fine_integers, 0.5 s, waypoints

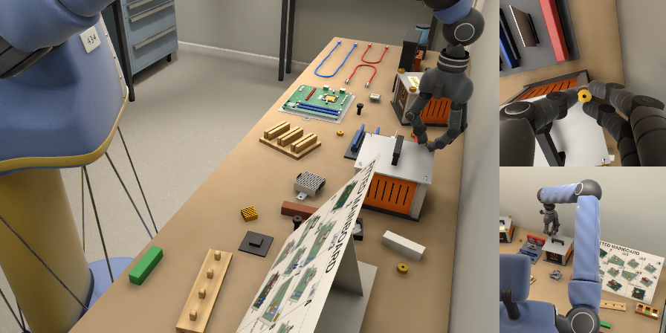R 929 -125 137, 0 0 -100, 73 -68 0, 8, tips 0 -18 176, 15 16 178, -15 11 179. Base. Camera 463 -979 662, 4 82 -57, 100 -4 1
92871,-12529,13683,28784,12586,52,844,0,-1755,17614,1517,1611,17776,-1517,1068,17861,0,0,0

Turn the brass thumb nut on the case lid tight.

92786,-12409,13725,29482,10884,45,0,0,225,16853,1517,-14,17159,-1517,-436,17131,-4,-3,4
